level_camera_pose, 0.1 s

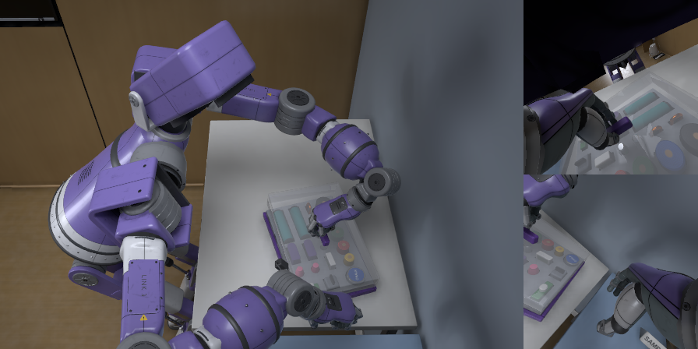R 148 1010 461, 0 100 0, 98 0 18, 56, tips 15 11 125, 24 82 125, 6 82 125, -10 40 66. L 153 1032 721, -10 99 5, 96 8 25, 12, tips 14 -33 125, 23 -60 125, 6 -60 126, -10 -43 56. Base. Camera 1141, 0 75 66, 100 0 0
R537753365500600500598500518056t500500500i500500500m500500500r500500500 L538758430490599505596508525012t500500500i500500500m500500500r500500500 B500500500

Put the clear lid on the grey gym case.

R537752365500600500598500518057 L537758431491599505596508525000t501489497i499506498m500505497
